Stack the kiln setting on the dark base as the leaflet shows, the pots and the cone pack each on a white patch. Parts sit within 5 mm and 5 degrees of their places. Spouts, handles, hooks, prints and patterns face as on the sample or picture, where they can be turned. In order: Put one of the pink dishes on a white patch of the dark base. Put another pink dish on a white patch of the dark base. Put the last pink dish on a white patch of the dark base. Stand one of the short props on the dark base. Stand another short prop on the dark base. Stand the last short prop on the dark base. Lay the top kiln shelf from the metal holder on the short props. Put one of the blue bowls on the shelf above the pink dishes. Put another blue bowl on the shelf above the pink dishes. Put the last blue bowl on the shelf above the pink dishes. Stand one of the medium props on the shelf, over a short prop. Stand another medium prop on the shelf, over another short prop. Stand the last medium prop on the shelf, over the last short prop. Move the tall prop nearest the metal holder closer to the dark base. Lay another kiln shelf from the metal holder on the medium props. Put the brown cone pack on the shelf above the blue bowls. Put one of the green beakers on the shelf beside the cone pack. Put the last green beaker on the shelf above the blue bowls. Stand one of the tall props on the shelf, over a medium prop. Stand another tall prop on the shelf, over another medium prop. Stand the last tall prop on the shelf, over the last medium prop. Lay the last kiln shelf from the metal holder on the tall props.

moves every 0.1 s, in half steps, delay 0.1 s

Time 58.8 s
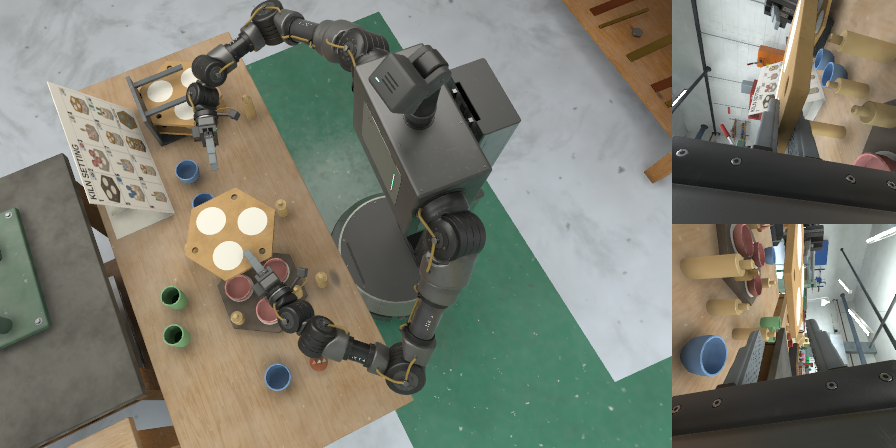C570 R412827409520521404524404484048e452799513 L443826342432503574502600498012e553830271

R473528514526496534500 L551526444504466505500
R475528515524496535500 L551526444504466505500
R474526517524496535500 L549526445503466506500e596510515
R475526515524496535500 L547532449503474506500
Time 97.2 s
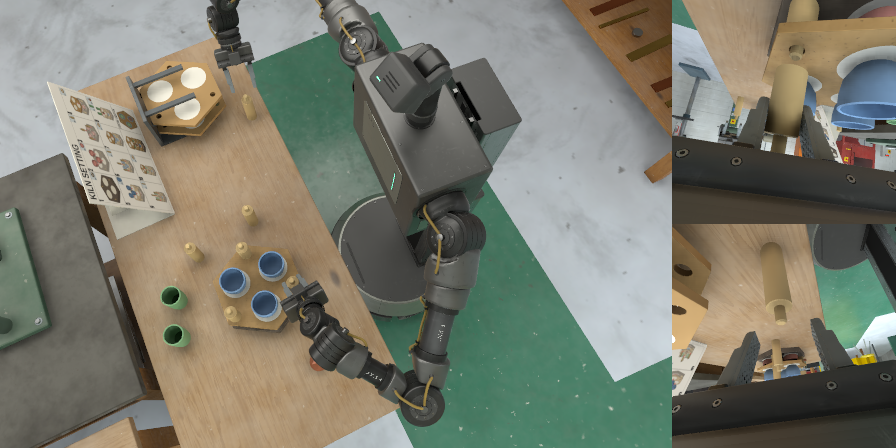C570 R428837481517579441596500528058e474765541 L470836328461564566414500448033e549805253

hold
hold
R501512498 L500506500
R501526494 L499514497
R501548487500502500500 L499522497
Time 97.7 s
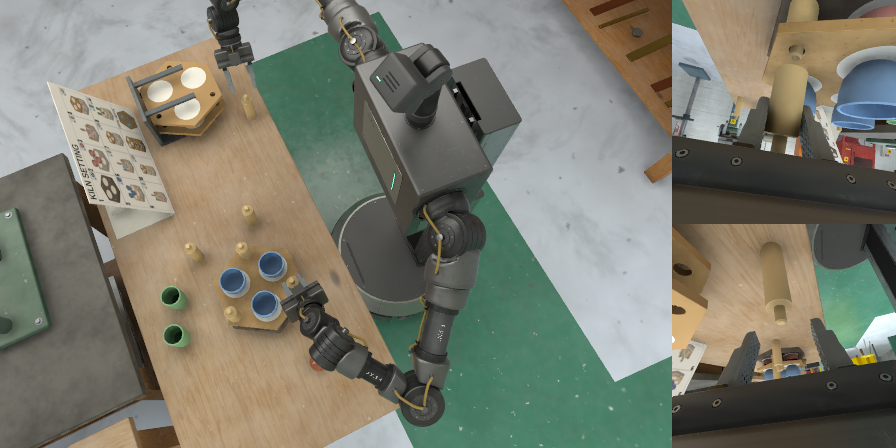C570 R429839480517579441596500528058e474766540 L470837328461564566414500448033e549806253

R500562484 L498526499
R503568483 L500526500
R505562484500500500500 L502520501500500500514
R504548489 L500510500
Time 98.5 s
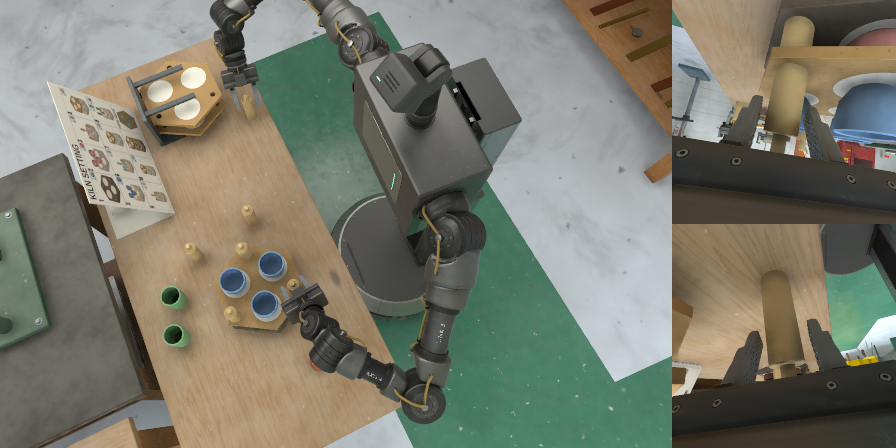C570 R429857476517579441596500528037e470772538 L469843328460564566414500448047e550808254

R500500500500500500490
R500500500500500500490
R500500500500500500490
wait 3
R500486500 L500484500
R500468496500502500500 L500466500
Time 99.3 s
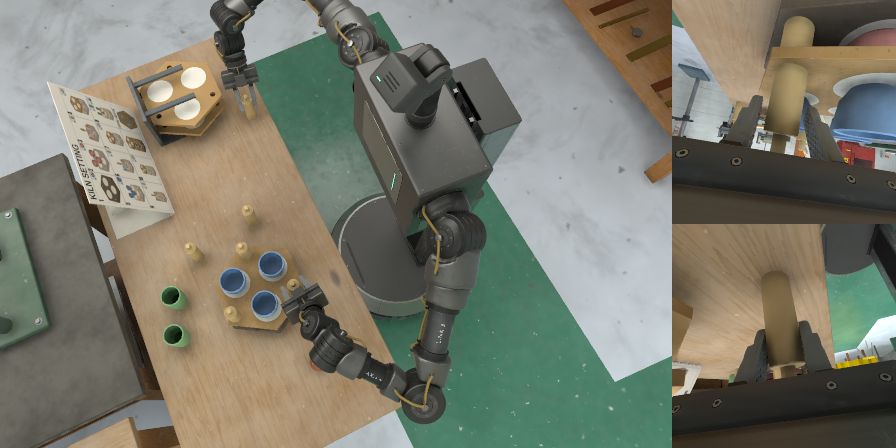C570 R429857476517579441596500528033e470772538 L469843328461564566414500448047e550808254

R494448475500506500500 L500438500497504501500
R487440451500512500500 L503420499496510500500
R479452421500522500500 L504410498491520499500
R473468400500532500500 L506410494487530499529e441418482
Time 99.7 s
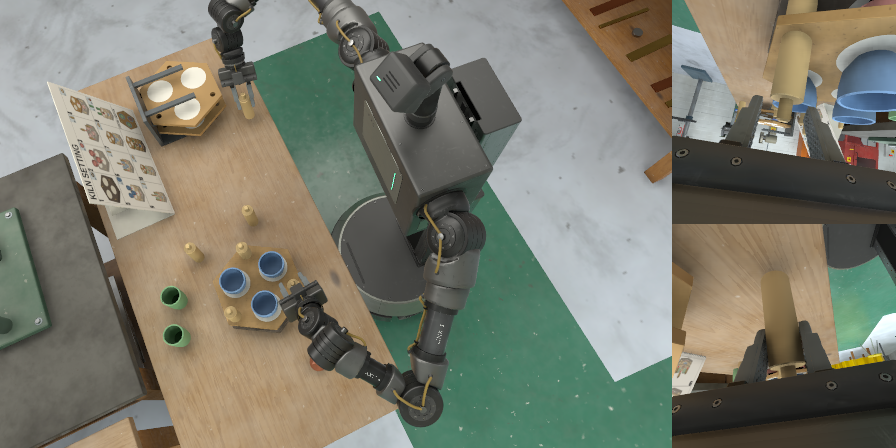C570 R428847469513579440598500522033e470770538 L470830328463566566412499452047e544799252

R471484392500538500500e473512482 L509418480484536500500e453400477
R470492394500538500500 L516436461485536498500e474398478
R469496391499538502500 L522474439485536498500e498412480
R470498389499538502500 L526514425484536500500e507430483
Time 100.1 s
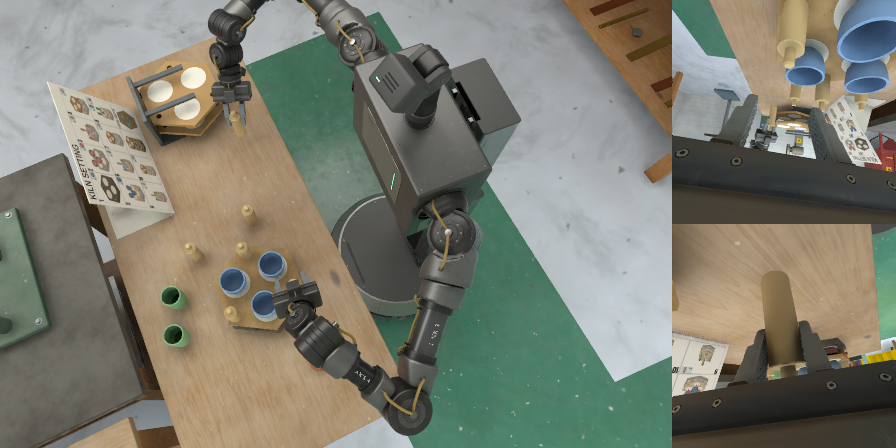C570 R421844448498579439600500496033e463774533 L472815323479573565403495474071e537780247

R470498389499540502500 L524544419484538500500e511446490
R470498389500538500500 L524556424484538500500e499456495
R469500391498538499500 L522560427484536500500e492458498
R470498394500538500500 L521562429484536500500e485462503
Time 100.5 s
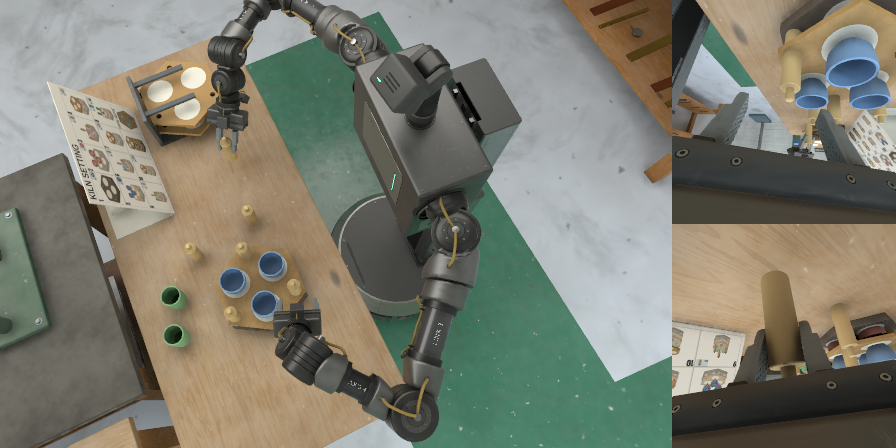C570 R415844425482579442595500470033e451781520 L477824308496580560400494501076e538770246

R471498395500538500500 L522560427484536500500e477464503
R472496393500538500500 L523560425482536499500e471464506
R472500393500538500500 L522560427482536499500e468466511
R471500395499538502500 L520560426484536500500e467468513
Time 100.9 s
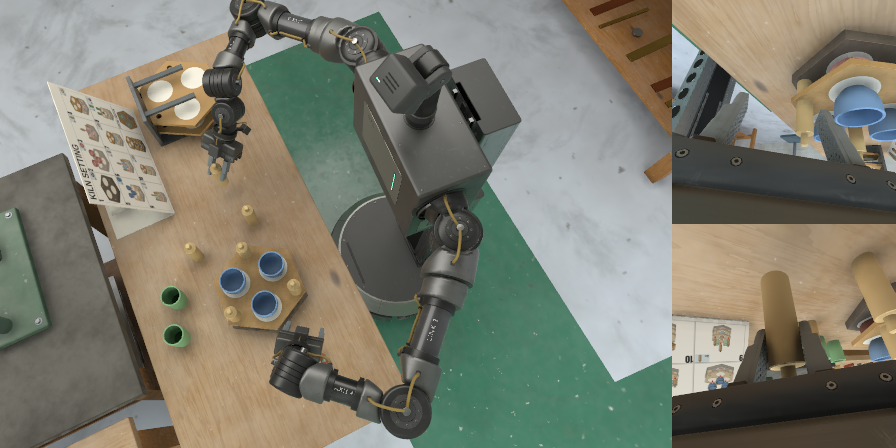C570 R409844404467579448584500446033e437787498 L481836293510586550404496526076e533763247

R473510403500530500500 L521560429484534500500e468470511
R479518418500520500500 L520556431486528501500e473472510
R488526446 L515544446490518501500e482480508
R495530476 L511530462
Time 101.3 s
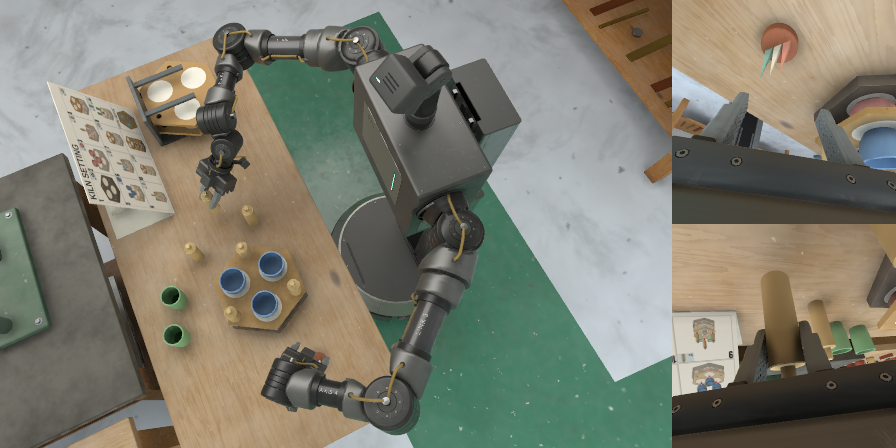C570 R404846385458579455572500431033e431790478 L485848278520590539412499547076e528758250

R500522496500500500500 L506514482
hold
R502500501 L500500500
hold
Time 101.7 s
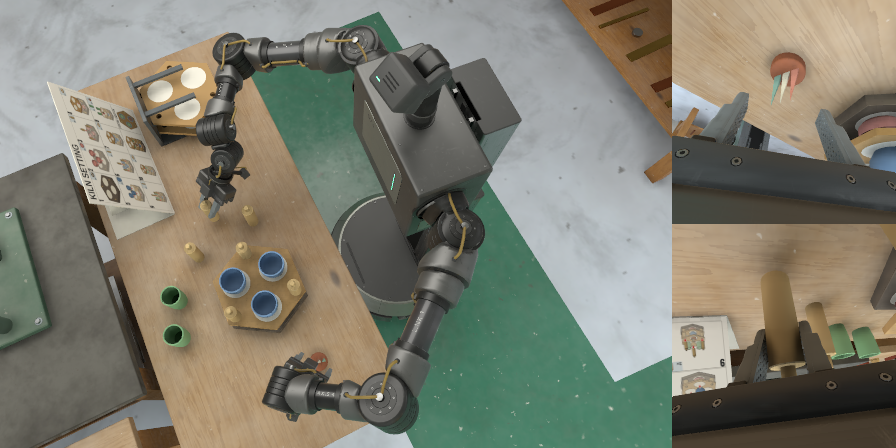C570 R404850383457579456572500431033e431792477 L486851275520591537412500548076e527759250

hold
R501508503
R501518503
R502526501
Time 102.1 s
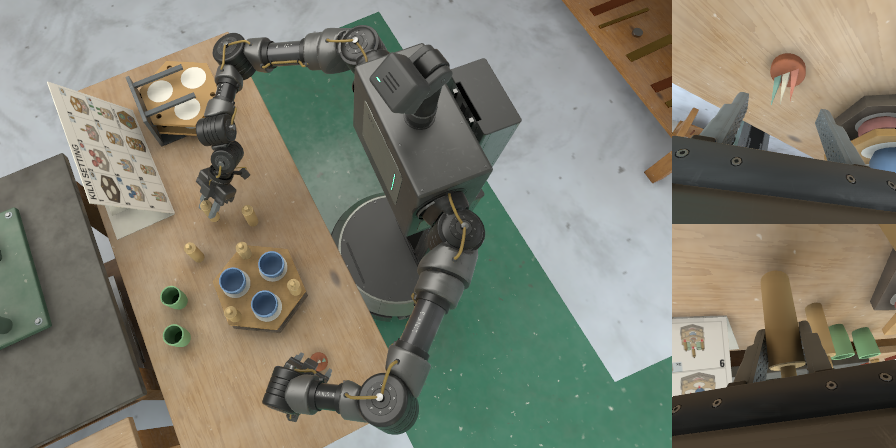C570 R404851383458579456572500431033e432794477 L486851275520591537412500548076e527759250

R500526500 L502500501
R500522500
R500516500500500500514
hold
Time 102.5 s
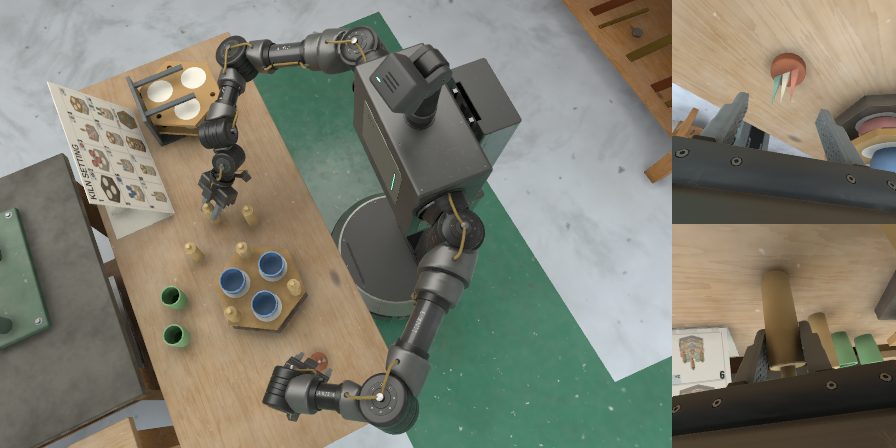C570 R404856383458579456572500431033e433797478 L486851275520591537412500548076e527759250

hold
hold
hold
hold
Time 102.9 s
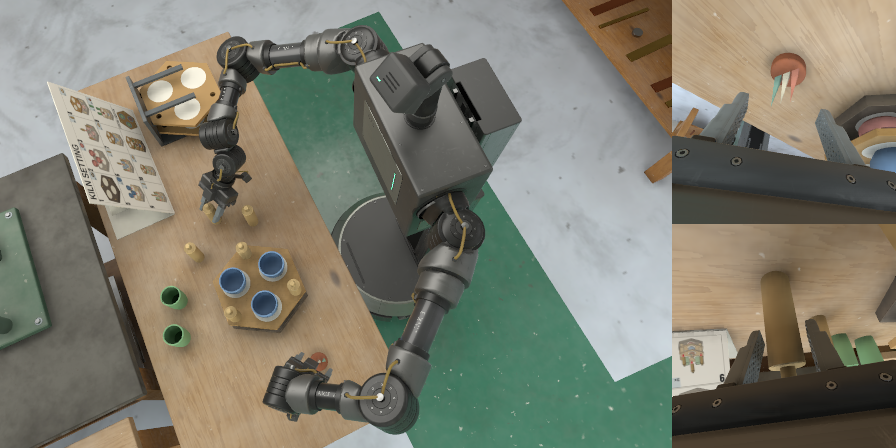C570 R404857383458579456572500431047e433797478 L486851275520591537412500548076e527759250

R502482501
R502460501
R500430500e481452493
R500410500496502500489
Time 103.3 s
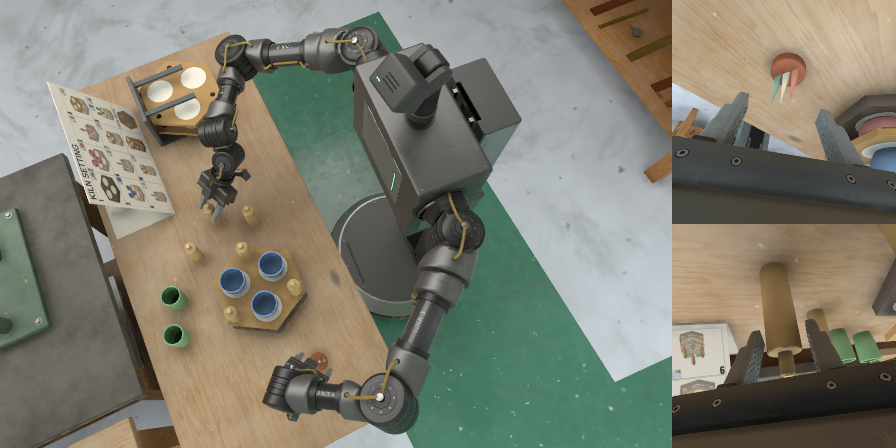C570 R404850384458579455572500431047e431792477 L486851275520591537412500548076e527759250

R497394505480504498500
R492392514468504495500
R488394521460502493500
R486396524457500493500
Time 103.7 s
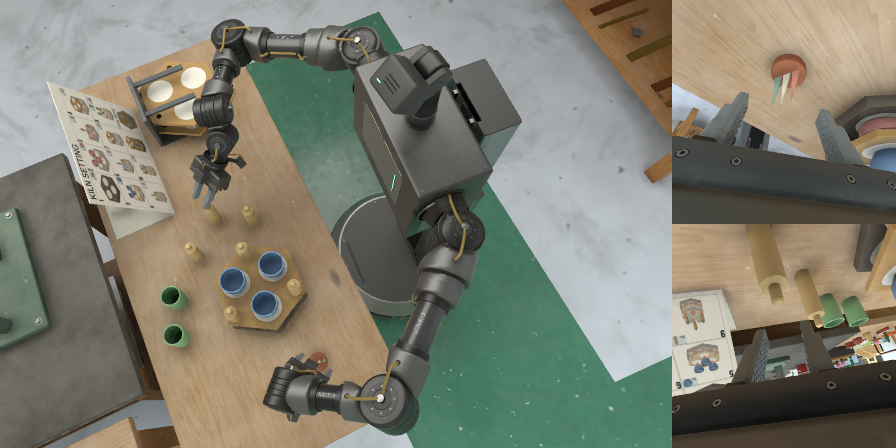C570 R403828386458570443570485430036e432785487 L486851275520591537412500548076e528759250

R482404538458496492500
R479414555460492488500e548480607
R477440575462490485500
R474466591462488482500
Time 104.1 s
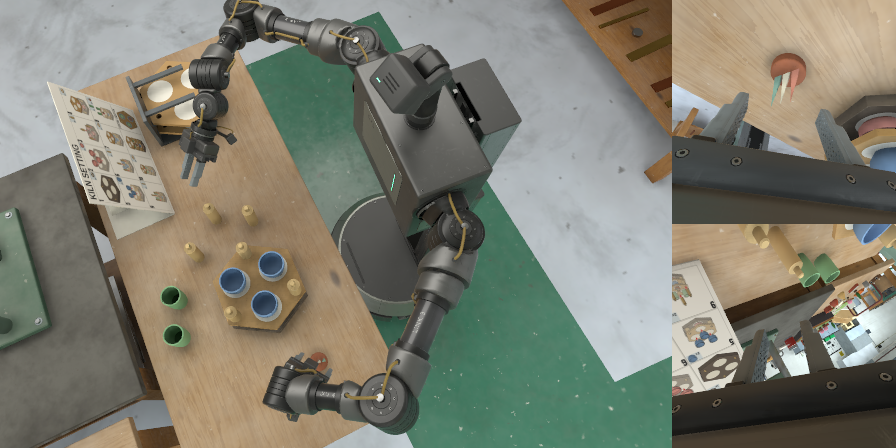C570 R399811396466555424571461441036e441782508 L486851275520591537412500548076e528759250

R473490600465486481500
R471498601465484481500
R469504600466484480500
R471506601467486478500
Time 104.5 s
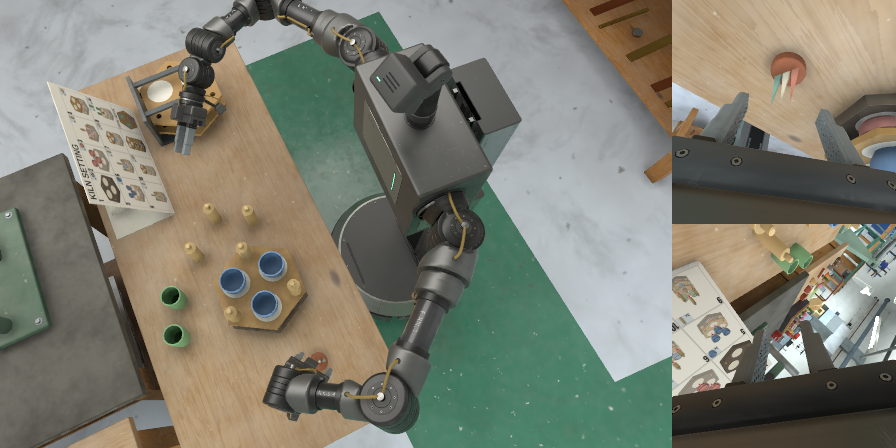C570 R393810416481538409569439460036e453782522 L486851275520591537412500548076e528759250

R475506606468488476500
R479504611469490475500
R484504614470496476500
R491504618470500476500
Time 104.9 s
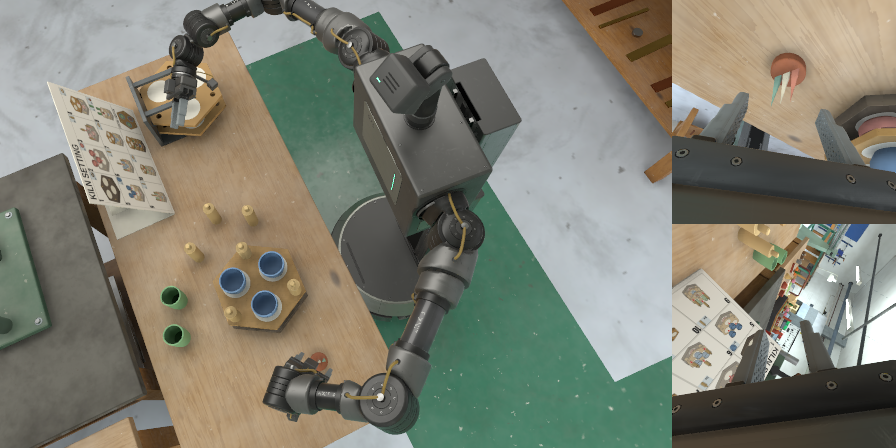C570 R388811439492520402559422479036e459783527 L486851275520591537412500548076e528759250

R499506620472506477500
R505506617474512478500
R511510611477516480500e556510535
R515510604479518481500
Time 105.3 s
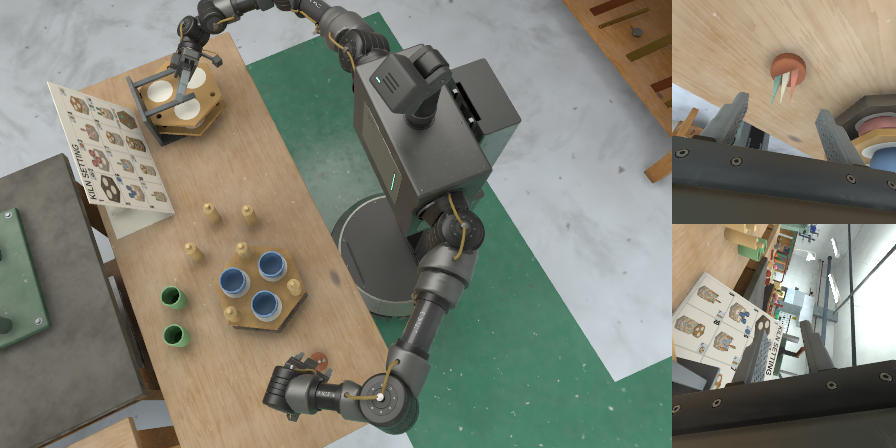C570 R388812463486503401545411491036e468786534 L486851275520591537412500548076e528759250

R518512596480520483500
R520514593481522484500
R521516594481522484500
R526520601481524484500
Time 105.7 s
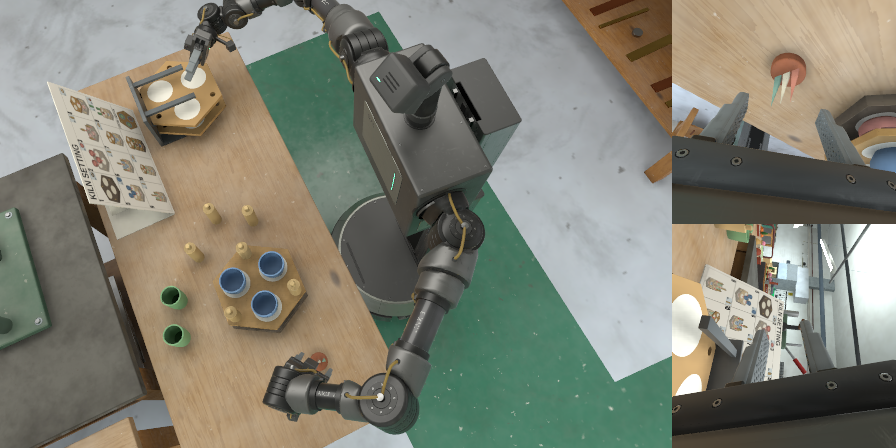C570 R392815483472494404533406496036e480790539 L486851275520591537412500548076e528759250

R531528609481528484500
R533532610482528483500
R534540608483526481500e573546506
R531550604485522477500e562542502
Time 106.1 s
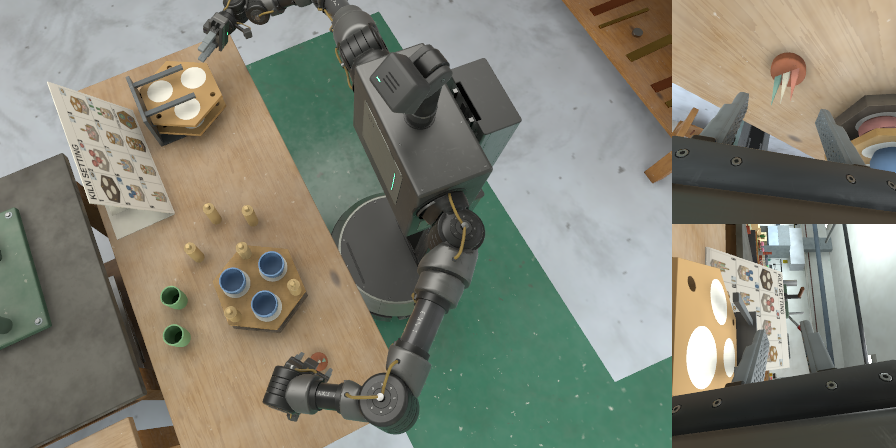C570 R399821505454488412521402502036e494797542 L486851275520591537412500548076e528759250

R530564599492518474500
R524580586503512472500
R514586566509506473500
R496564530507502483500
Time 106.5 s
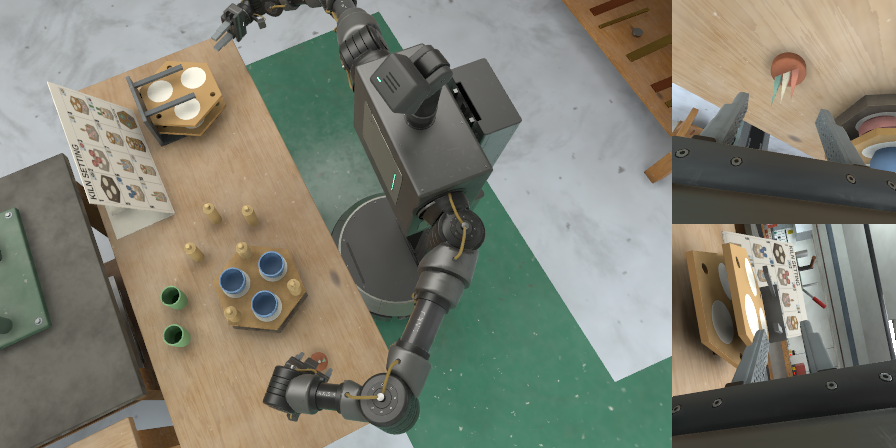C570 R404836523444497417503400501036e497801541 L486851275520591537412500548076e528759250

R482534499
R483512490
hold
hold
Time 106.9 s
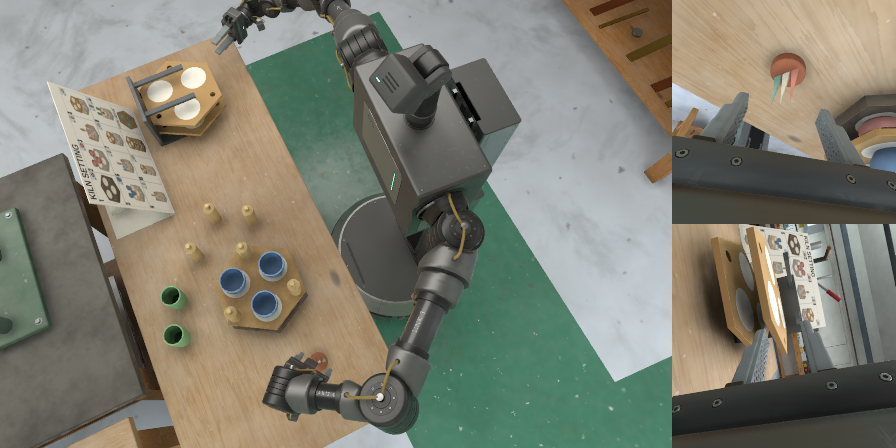C570 R401841523444500417501400500036e493802539 L486851275520591537412500548076e528759250

R496506491
R486514480
R475524464499502497500
R466530452
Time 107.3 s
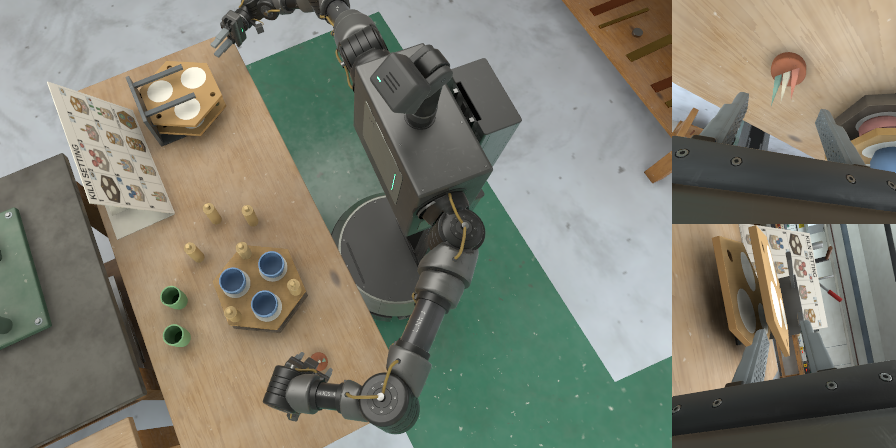C570 R399843519444500417500400500036e491804538 L486851275520591537412500548076e528759250

R459526439
R454514436
R458504441
R467502450
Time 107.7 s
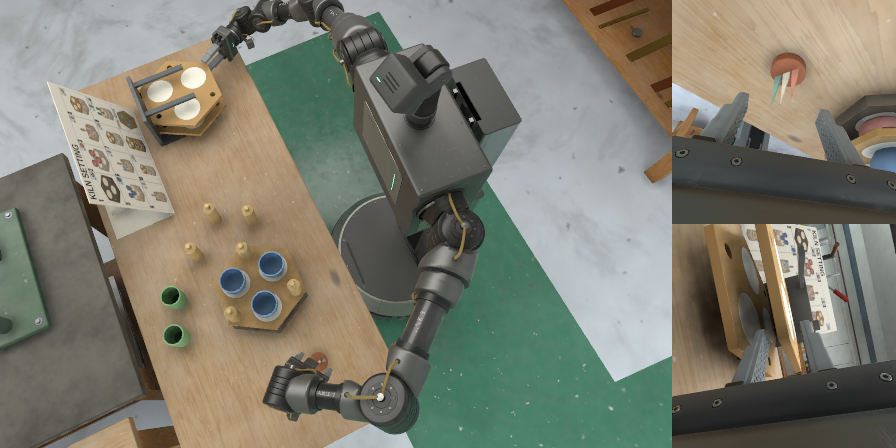C570 R390847507444500417500400500036e486807534 L486851275520591537412500548076e528759250

R478500466
R485500477500500500464
R491500488
hold
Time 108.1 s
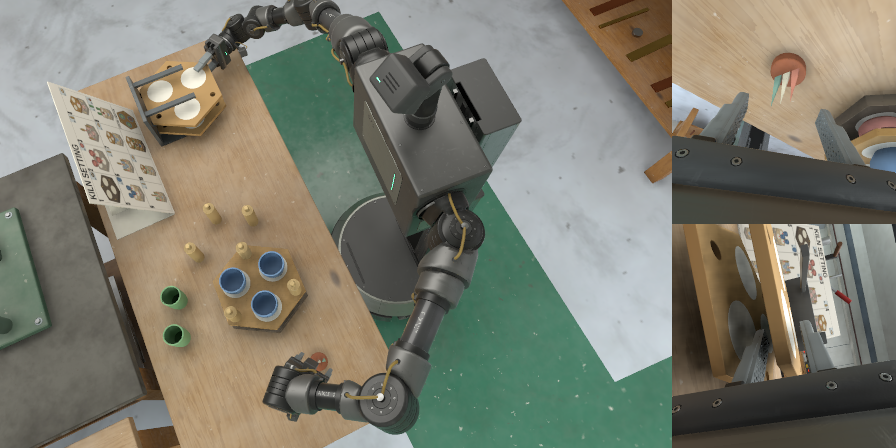C570 R387847501444500417500400500034e484808533 L486851275520591537412500548076e528759250

R498500499
hold
hold
hold
hold
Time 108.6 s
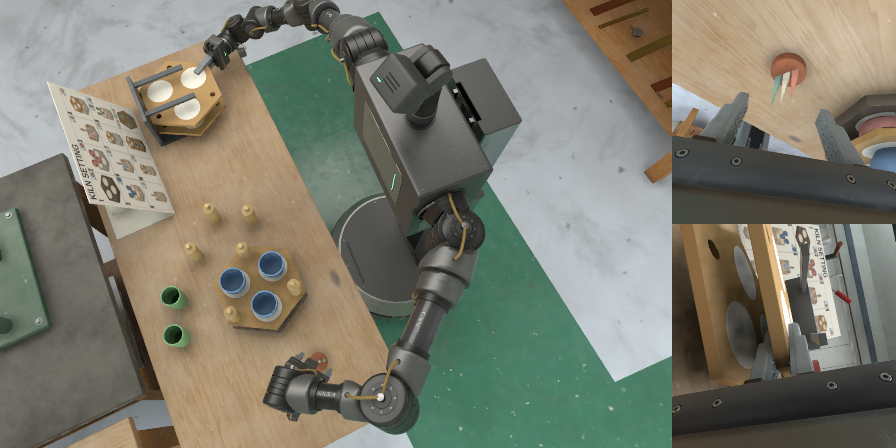C570 R387847501444500417500400500012e483808533 L486851275520591537412500548076e528759250

hold
R501488498
R503476495
R513470482
R526470464
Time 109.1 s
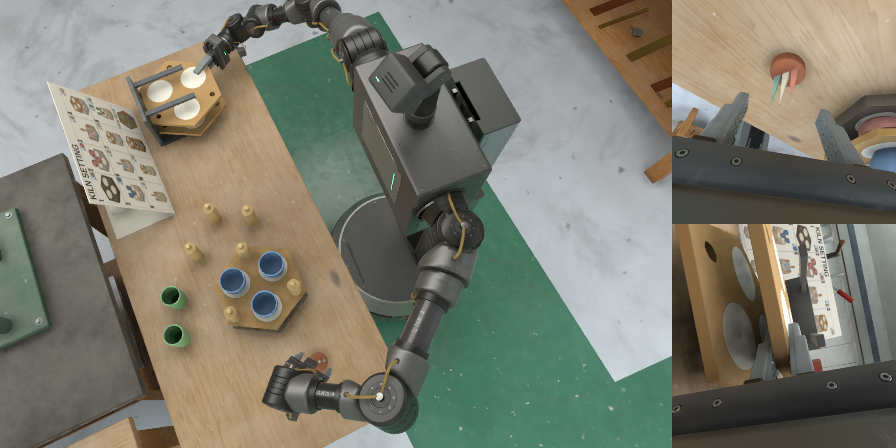C570 R387845500443503418497400498012e486805536 L486851275520591537412500548076e528759250

R544478440
R556478424
R568484412
R572486405
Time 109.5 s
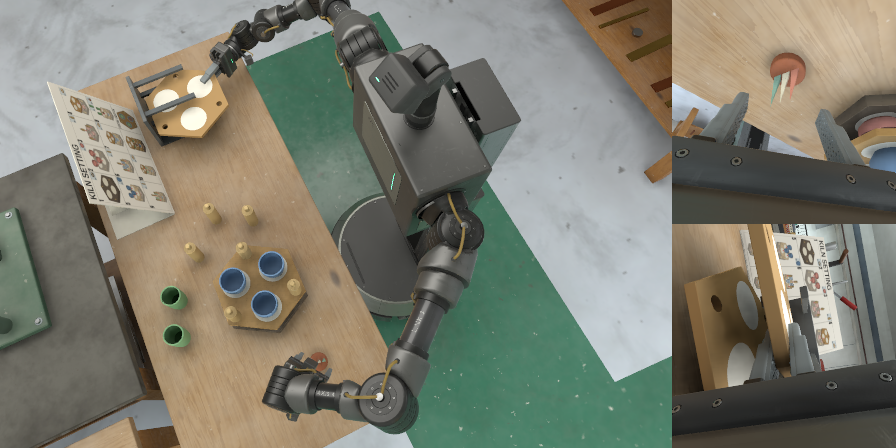C570 R397843486443504418497400497012e497803540 L486851275520591537412500548076e528759250

R574488402
R575488400
R576488399e540524496
R575488400e536528491
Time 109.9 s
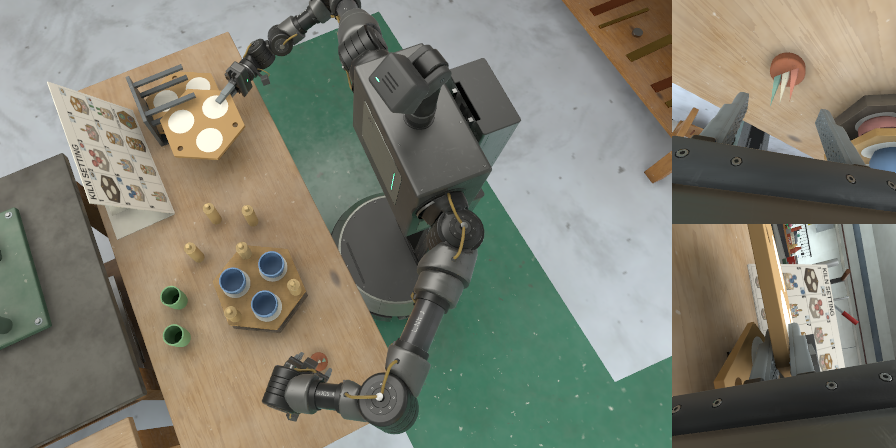C570 R411843466443505418497400496012e505805541 L486851275520591537412500548076e528759250

R571474403e531526490
R565460409e526522492
R542430420491500507500e509508496
R516408430e488500497
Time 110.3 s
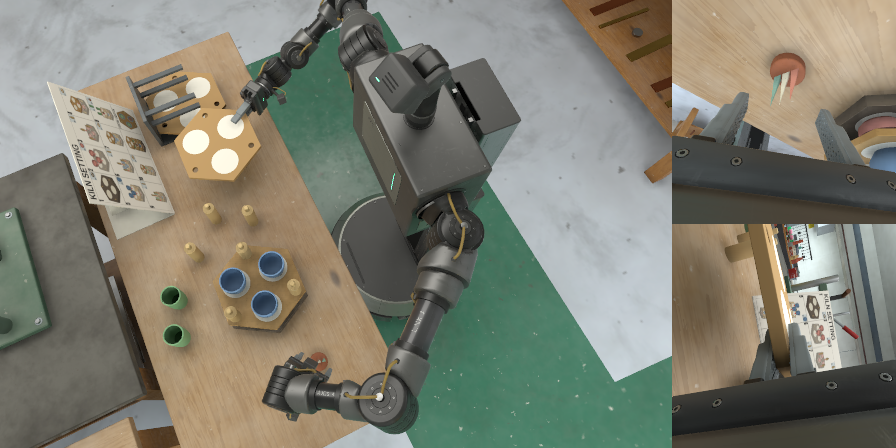C570 R424837448442505418496400496012e509806541 L486851275520591537412500548076e528759250

R489414419
R481446398
R476468384
R476474379
